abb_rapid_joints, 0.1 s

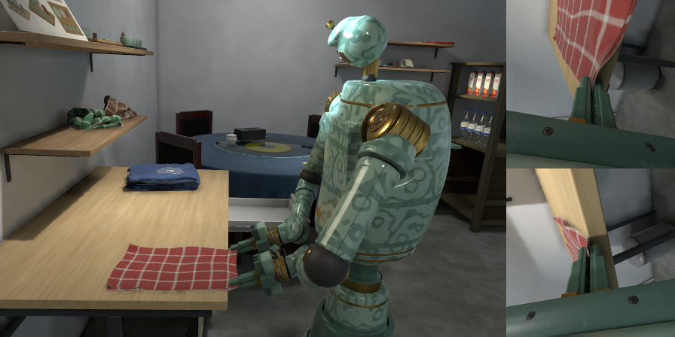R joints 15 29 -77 100 -32 -81 33, 388 -107 809, 93 2 -36, -36 1 -93, 3. L joints 37 25 -106 98 -9 -106 57, 383 96 808, 94 1 -35, -35 -1 -94, 3. Torso joints 391. Base. Camera 379 1045 1397, -3 -97 -26, -100 2 5
T_ROB_R: MoveAbsJ [15.5,28.6,-77.2,99.5,-32.3,-81.1,33.2], vmax, fine, tool0;
T_ROB_R: g_MoveTo 2.8;
T_ROB_L: MoveAbsJ [37.0,25.3,-106.4,97.8,-8.9,-105.6,57.1], vmax, fine, tool0;
T_ROB_L: g_MoveTo 3.0;
Set_torso [390.6];
Set_base [0.0,0.0,0.0];

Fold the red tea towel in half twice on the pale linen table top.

T_ROB_R: MoveAbsJ [15.4,28.7,-77.2,99.6,-31.9,-81.0,32.9], vmax, fine, tool0;
T_ROB_R: g_MoveTo 1.0;
T_ROB_L: MoveAbsJ [37.0,25.3,-106.4,97.9,-8.5,-105.2,57.0], vmax, fine, tool0;
T_ROB_L: g_MoveTo 1.0;
Set_base [-0.3,0.1,0.0];
